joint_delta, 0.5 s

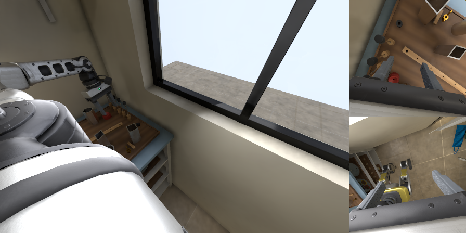R joints -4 131 43 129 -36 87 -124, 249 -205 405, 0 0 -100, 0 -100 0, 110. L joints 89 108 -103 79 -73 79 -103, 228 618 137, 8 -23 -97, -94 -33 0, 63. Torso joints 455. Base. Head 43 44. Camera 101 56 533, 53 49 -69, 68 -73 0

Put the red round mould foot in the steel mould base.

L494508489477502484491500 B499500500
